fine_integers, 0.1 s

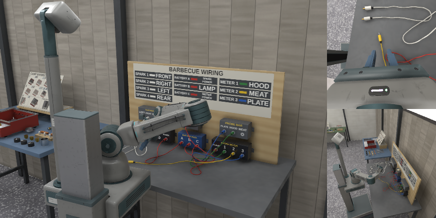R 434 48 104, -5 50 -87, 100 10 0, 32. Camera -1039 -737 773, 88 39 -27, 41 -91 -2
43391,4797,10449,-18240,-20133,-4894,3218

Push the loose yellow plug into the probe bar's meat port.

42807,8022,8920,-17244,-20970,-4638,3217
